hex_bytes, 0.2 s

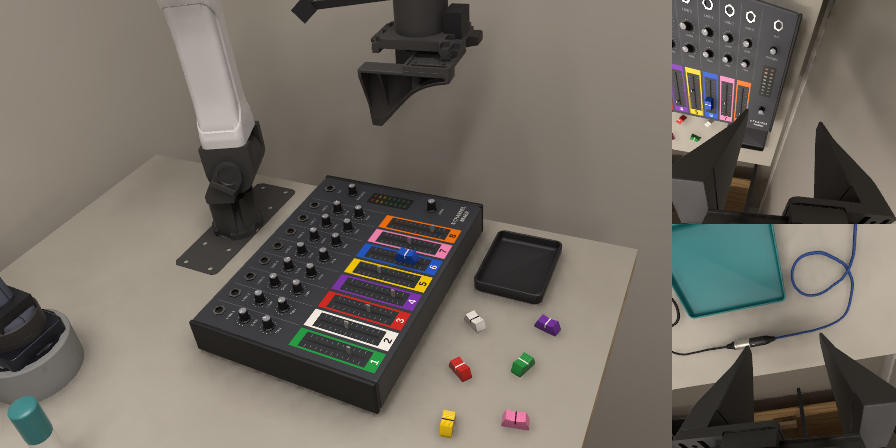R -193 385 35, 0 100 4, 47 -4 88, 75. L 19 345 705, 0 100 -1, 44 1 90, 75. Camera 512, -8 59 80, 99 13 0

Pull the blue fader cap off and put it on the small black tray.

800800800800800800000800800800800800800076
